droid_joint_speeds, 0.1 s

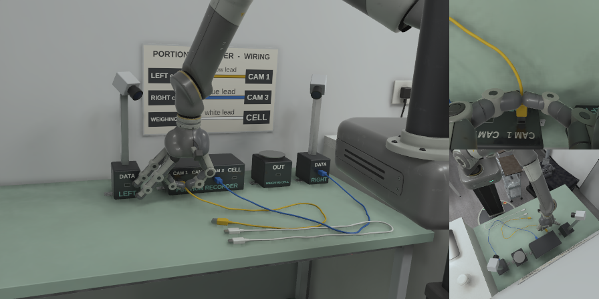R joints -45 55 -11 90 0 32 -73, 580 377 839, 17 3 -99, -13 99 1, 0, tips 0 -15 158, 30 117 164, 0 7 160, -30 118 163. Torso joints 828. Camera -496 476 1225, 95 -18 -25, -17 -98 4

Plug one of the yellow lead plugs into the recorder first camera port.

[0.02, 0.04, 0.00, -0.07, -0.02, 0.04, -0.01, 1.00, 0.000, 0.000, 0.000, 0.000, 0.000, 0.000, 0.000, 0.000, 0.000, 0.000, 0.000, 0.000, 0.000]
